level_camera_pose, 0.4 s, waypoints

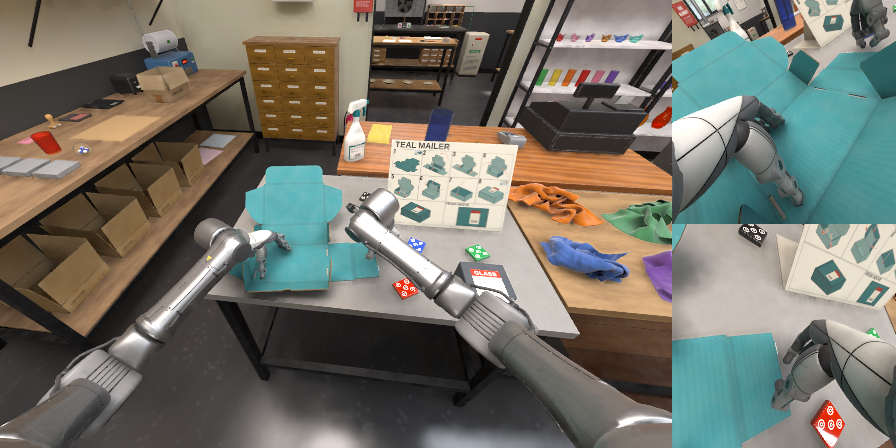R 124 637 549, -21 95 -24, 64 31 70, 16, tips 16 28 123, 18 73 124, 7 47 81, -11 43 72. L -191 646 534, 21 98 -5, -43 5 -90, 104, tips 9 11 133, 25 -112 135, 7 -114 136, -11 -113 131. Base. Head 3 42. Camera 664, 0 67 74, 100 0 0
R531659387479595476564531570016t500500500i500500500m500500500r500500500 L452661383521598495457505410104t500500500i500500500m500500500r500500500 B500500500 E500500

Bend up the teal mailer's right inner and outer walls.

R526661388475593472562538569016i500501500r500500499 L452665383522597495457505410093t502483504m497503501
